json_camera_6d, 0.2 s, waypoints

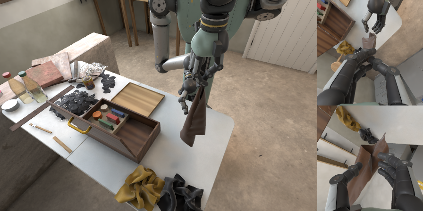R 138 28 712, -6 95 -29, 85 20 49, 37, tips 0 -28 145, 23 26 147, 0 27 146, -23 26 147. L 133 -84 503, 4 67 74, 99 -11 5, 0, tips 0 5 144, 23 5 144, 0 -11 149, -23 1 145. Base. Camera 729, -4 -67 -74
{"right": {"position": [0.138, 0.028, 0.712], "rotation": [-0.528, 0.219, 0.820, 0.847, 0.202, 0.491], "gripper": 0.037, "thumb": [0.000, -0.028, 0.145], "index": [0.023, 0.026, 0.147], "middle": [0.000, 0.027, 0.146], "ring": [-0.023, 0.026, 0.147]}, "left": {"position": [0.133, -0.084, 0.503], "rotation": [-0.119, -0.731, 0.672, 0.992, -0.114, 0.051], "gripper": 0.000, "thumb": [0.000, 0.005, 0.144], "index": [0.023, 0.005, 0.144], "middle": [0.000, -0.011, 0.149], "ring": [-0.023, 0.001, 0.145]}, "base": [0.000, 0.000, 0.000]}

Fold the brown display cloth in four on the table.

{"right": {"position": [0.137, 0.040, 0.708], "rotation": [-0.528, 0.221, 0.820, 0.847, 0.202, 0.491], "gripper": 0.037, "thumb": [0.000, -0.028, 0.145], "index": [0.023, 0.026, 0.147], "middle": [0.000, 0.027, 0.147], "ring": [-0.023, 0.027, 0.147]}, "left": {"position": [0.133, -0.084, 0.503], "rotation": [-0.119, -0.731, 0.672, 0.992, -0.114, 0.052], "gripper": 0.000, "thumb": [0.000, -0.004, 0.140], "index": [0.023, 0.005, 0.144], "middle": [0.000, 0.002, 0.144], "ring": [-0.023, 0.002, 0.145]}, "base": [0.000, 0.000, 0.000]}
